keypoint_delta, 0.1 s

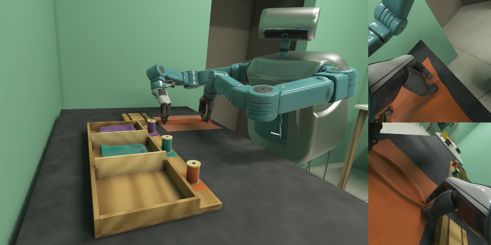R -71 271 965, -1 100 -1, 36 -1 -93, 6, tips 16 31 125, 15 61 126, 6 44 74. L 117 272 1038, -1 100 0, 36 1 -93, 12, tips 15 -29 124, 15 -68 126, 7 -44 74. Base. Camera 1087, 2 28 96, 100 -7 0

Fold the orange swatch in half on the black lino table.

R499504501503500496499500507t499504500i501493500m499500500 L499504500500499501503499493t500496500i500501500m500500500 B500500500
